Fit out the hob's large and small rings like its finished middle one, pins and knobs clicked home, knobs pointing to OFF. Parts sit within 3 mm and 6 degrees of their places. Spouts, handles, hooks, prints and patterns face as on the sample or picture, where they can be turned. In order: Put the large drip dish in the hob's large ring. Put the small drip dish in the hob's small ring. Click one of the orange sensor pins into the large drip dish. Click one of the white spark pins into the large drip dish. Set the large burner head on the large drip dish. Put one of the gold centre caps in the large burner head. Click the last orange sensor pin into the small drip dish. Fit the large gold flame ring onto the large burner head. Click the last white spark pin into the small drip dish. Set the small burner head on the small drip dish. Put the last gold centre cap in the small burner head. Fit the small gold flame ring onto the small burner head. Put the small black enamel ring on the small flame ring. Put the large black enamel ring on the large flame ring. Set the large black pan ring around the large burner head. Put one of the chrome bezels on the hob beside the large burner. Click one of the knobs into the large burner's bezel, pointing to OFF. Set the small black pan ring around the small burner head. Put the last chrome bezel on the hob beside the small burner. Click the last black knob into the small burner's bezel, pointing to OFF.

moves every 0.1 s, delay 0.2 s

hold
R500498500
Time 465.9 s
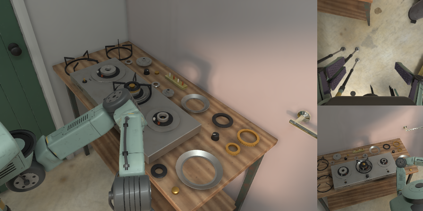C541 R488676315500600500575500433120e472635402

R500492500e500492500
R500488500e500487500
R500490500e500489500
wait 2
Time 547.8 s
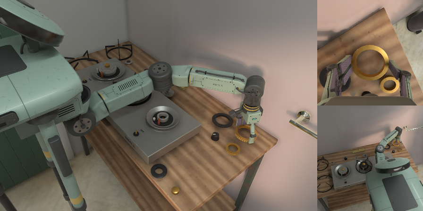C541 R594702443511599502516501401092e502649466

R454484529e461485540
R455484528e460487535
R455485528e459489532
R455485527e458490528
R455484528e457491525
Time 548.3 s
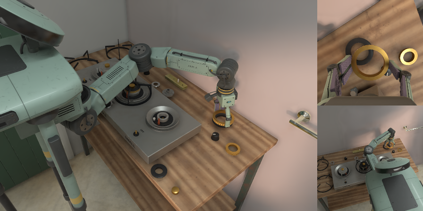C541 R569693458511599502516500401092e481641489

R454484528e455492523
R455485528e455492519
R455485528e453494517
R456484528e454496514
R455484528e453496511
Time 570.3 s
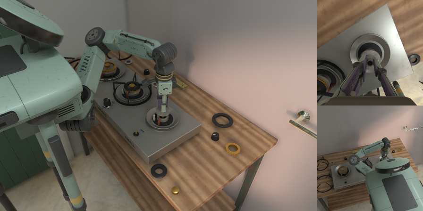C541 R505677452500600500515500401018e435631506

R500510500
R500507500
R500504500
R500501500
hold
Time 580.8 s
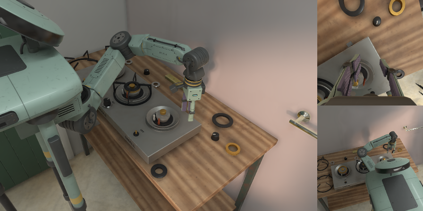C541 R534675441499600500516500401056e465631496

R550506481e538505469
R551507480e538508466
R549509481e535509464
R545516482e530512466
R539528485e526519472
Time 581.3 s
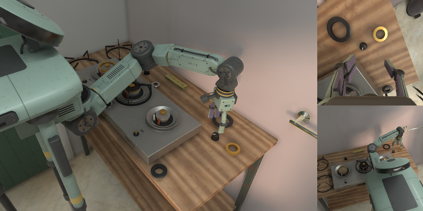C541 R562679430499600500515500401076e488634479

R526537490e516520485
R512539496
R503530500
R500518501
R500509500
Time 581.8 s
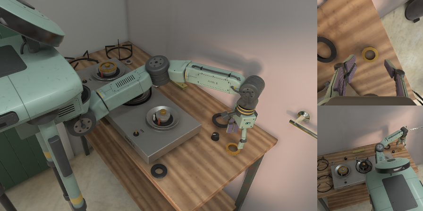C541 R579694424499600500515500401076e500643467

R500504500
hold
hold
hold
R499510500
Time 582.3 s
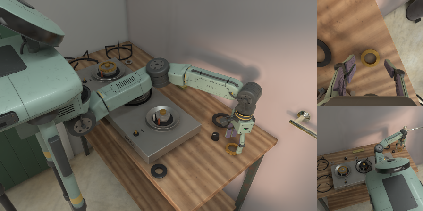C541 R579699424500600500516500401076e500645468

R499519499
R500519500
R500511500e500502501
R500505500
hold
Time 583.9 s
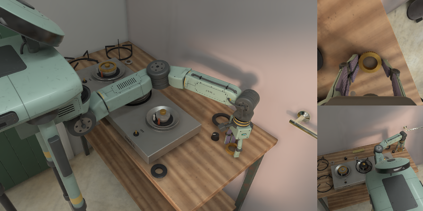C541 R578706424500600500515500401059e501649469

hold
hold
hold
R500498500
R499490501
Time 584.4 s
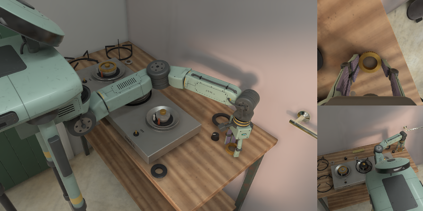C541 R578706424500600500515500401058e501649469

R496480502
R484473506
R472470511e479480522
R462473515e472480529
R457478517e469484531
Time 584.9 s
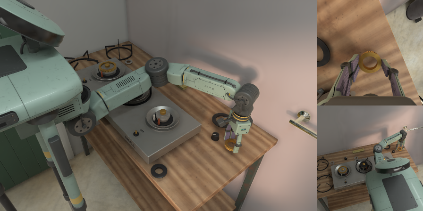C541 R575699425500600500516500401058e498645472

R455481518e466487531
R455483518e465489529
R453483518500500501500e463489527
R453483518e461489525
R454484518e461492523
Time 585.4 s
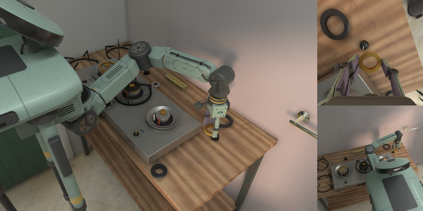C541 R553687434501600500516500401058e480636488

R454484519e459493521
R454484518e458495519
R453484518e457497517
R452486519e455499516
R454490518e456502514
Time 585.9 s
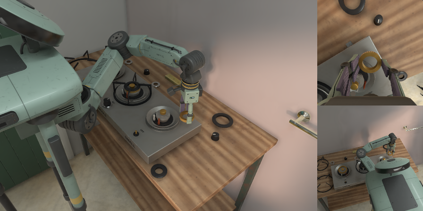C541 R527678444501600500515500401058e458632500

R464498514
R475507509
R488509505
R497507502
R500504500
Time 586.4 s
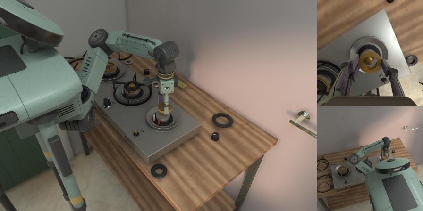C541 R506675452501600500516500401058e437634507

R500502500
R500501500
hold
hold
hold
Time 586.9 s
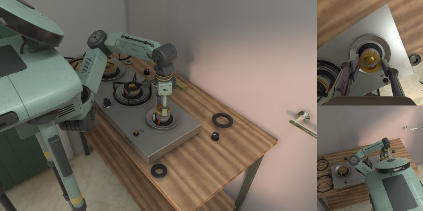C541 R505677452500600500515500401058e436635508

R500506500
R500512499
R500513499
R500511500
R500507500
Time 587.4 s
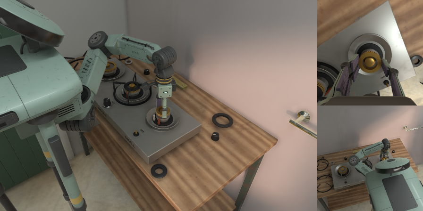C541 R505681452500600500515500401058e437636508

R500502500
hold
hold
R500500500500500500512
hold
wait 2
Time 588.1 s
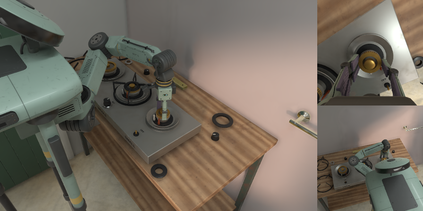C541 R505683452500600500515500401059e437638509

hold
hold
R500495500
R500485500
R499479492500504500500e504488495
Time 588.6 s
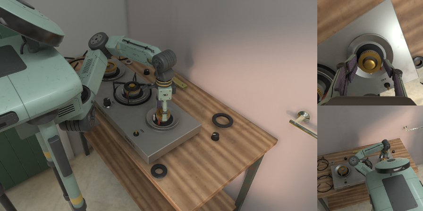C541 R505683452500600500515500401070e437638509

R498480478500511500500e513487493
R498488467500515500510e522490492
R498497462500517500500
R498503461500518500500
R497506462500518500500
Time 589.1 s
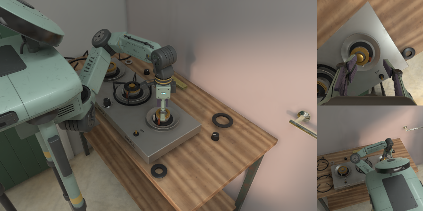C541 R505675444500600500502500400070e442633506

R497508461500518500500
R497508461499518500500
R498508462499518500500e531498484
R498508461499518500500e532497481
R498508462500517500500e532498479
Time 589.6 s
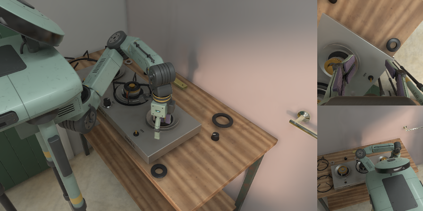C541 R503678420500600500464500407080e459632500

R497509462500518500500e533500477
R498516465499517500500e531504478
R498527467499515500500e530508480
R498533476499511500500e523511485
R499533489
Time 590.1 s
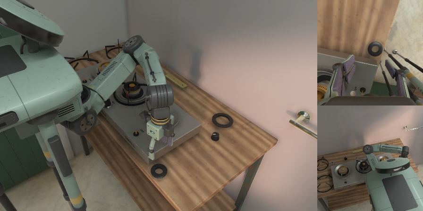C541 R502685400500600500436500423080e477631488

R500527498
R500516501
R500506501500500500500
R500502500
R500501500
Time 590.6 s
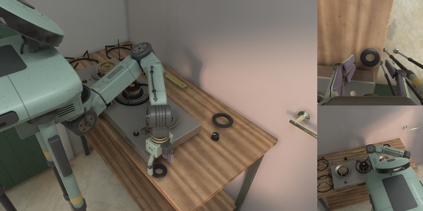C541 R502699395500600500431500428080e485637484

hold
hold
R500510500
R500519500
R500518500
R500511500
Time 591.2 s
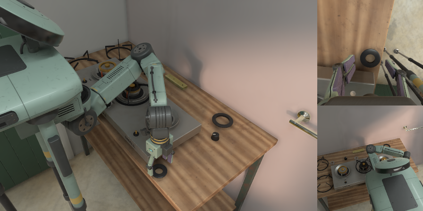C541 R502701395500600500431500428080e485638484

R499505500
hold
hold
R501500500500500500493
hold
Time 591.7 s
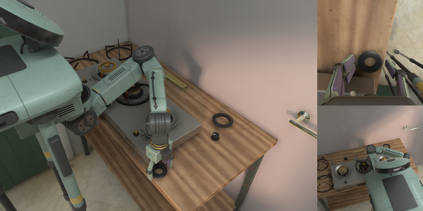C541 R501707395500600500431500428080e487640484

hold
hold
R500500500500500500478
hold
hold
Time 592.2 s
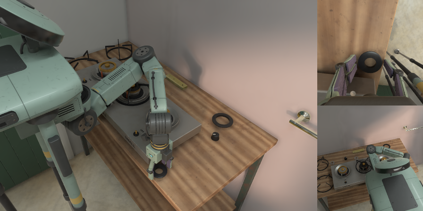C541 R502707395500600500431500428073e487640484

hold
hold
hold
hold
hold
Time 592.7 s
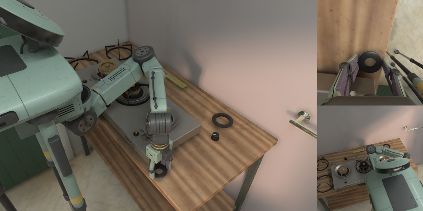C541 R502707395500600500431500428062e487640484

R500498500
R500490500e497493500
R500478501e494487500
R500464503500498500500e490484502
R500456507500496500500e487483504
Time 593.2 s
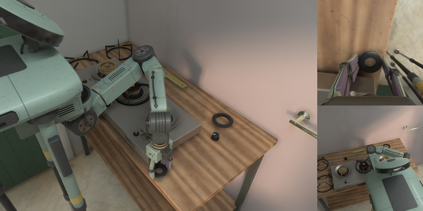C541 R502706395500600500431500428062e486639484

R501457518500492500500e479485511
R502465529500487500500
R502475537500483501500
R502485538500482501500
R503490540501482500500
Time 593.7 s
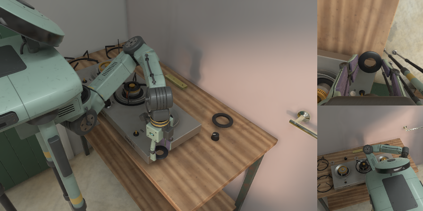C541 R502684403501600499440500420062e476631489

R503491540501482500500
R503491540501481500500e465498516
R503490539501482500500e466497513
R503490540500482500500e467499512
R502491539500482500500
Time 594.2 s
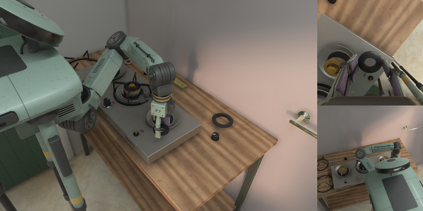C541 R503678422500600499468500405062e457632501

R502491540501481500500
R503493538501482500500
R503499531500486500500
R502506522500490500500
R501509512
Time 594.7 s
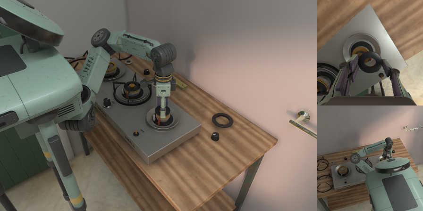C541 R505672446501600500506500400062e440632506

R500508503
R500505500501500500500
hold
hold
R500507500
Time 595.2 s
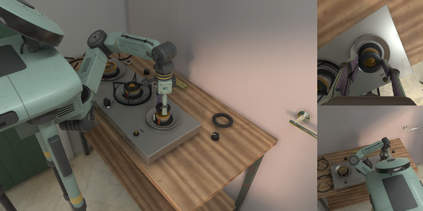C541 R505676452500600500515500401062e436635508

R500513500e499503501
R500514499e499503501
R500511499
R500507500
hold
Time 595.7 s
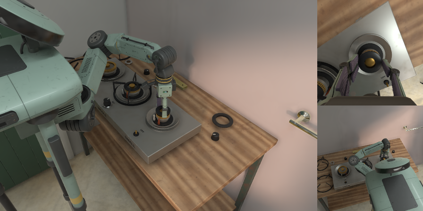C541 R505680452500600500515500401062e436636508

hold
R500500500500500500512
hold
hold
R500500500
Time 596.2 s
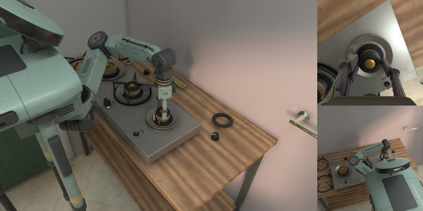C541 R505682452500600500515500401063e436637509

hold
hold
R502495500
R506486501
R518485504
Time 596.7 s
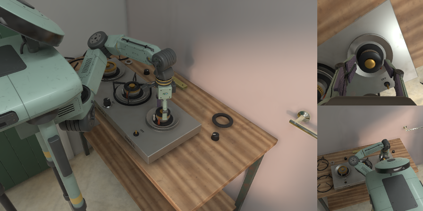C541 R505682452500600500515500401074e436637509

R537492508
R550500510500500500540e535497490
R554504511e538499488
R555504511e539502487
R555505511e539504486
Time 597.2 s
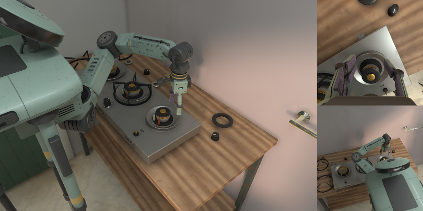C541 R523677456500600500515500401077e447635505

R556505512e538505484
R555505511e538505481
R554506511e539506478
R556507512e541507474
R552514511e539511474
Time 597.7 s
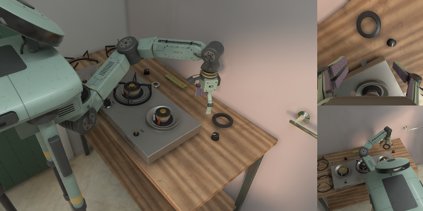C541 R553680462499600499515499401114e469637497

R545526509e532516478
R532536506e523518486
R515540503
R504533501
R500522501
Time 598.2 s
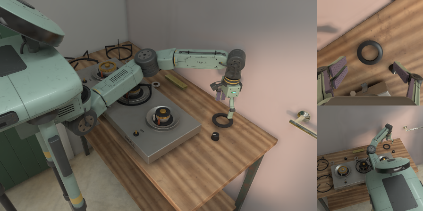C541 R575692467499600500515500401114e488644484

R500510501
R500504500500500500500
hold
hold
hold
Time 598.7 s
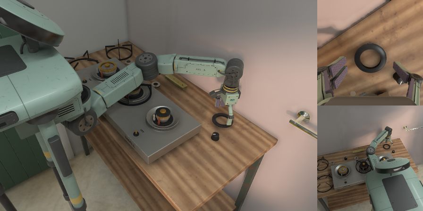C541 R576701467500600500515500401114e488649486

R499510499
R499520499
R500519500
R500511500
R500505499
hold
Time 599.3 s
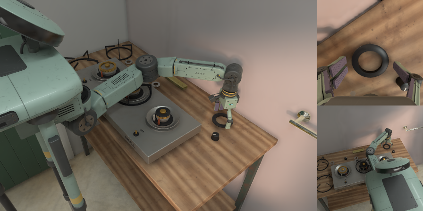C541 R576707467500600500515500401114e488653487

R500500500
R500500500500500500493
hold
hold
hold
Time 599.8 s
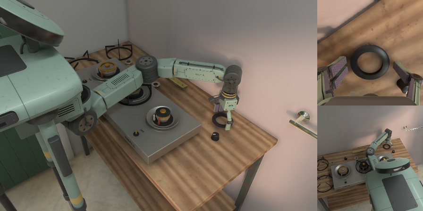C541 R576708467500600500515500401113e488654487

R500500500500500500478
hold
hold
hold
hold
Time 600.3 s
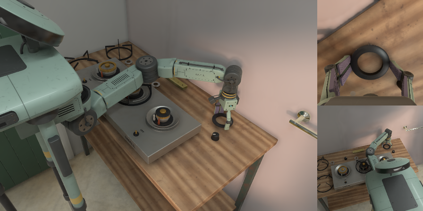C541 R576708467500600500515500401097e488654487

hold
hold
hold
R499499500e500497500
R496491502e496491502
